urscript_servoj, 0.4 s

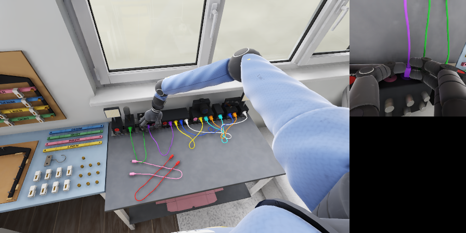R joints 77 23 -116 73 -40 10 52, 840 -17 44, 1 32 -95, -1 95 32, 4, tips 0 -14 158, 15 11 160, -15 13 157. Torso joints 892. Base. Head -16 49. Camera 128 40 960, 63 -21 -75, -28 -96 4
servoj([1.3373, 0.4074, -2.0201, 1.2681, -0.7023, 0.1697, 0.9077])
rq_move(248)
set_thumb([0.000, -0.014, 0.158])
set_index([0.015, 0.011, 0.160])
set_middle([-0.015, 0.013, 0.157])
set_torso([0.892])
set_base([0.000, 0.000, 0.0000])
set_head([-0.2839, 0.8511])

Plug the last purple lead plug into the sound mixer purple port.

servoj([1.3387, 0.3176, -2.0247, 1.0593, -0.8398, 0.4250, 0.8728])
rq_move(255)
set_thumb([0.000, 0.006, 0.145])
set_index([0.015, -0.005, 0.150])
set_middle([-0.015, -0.002, 0.150])
set_base([0.000, 0.000, -0.0004])
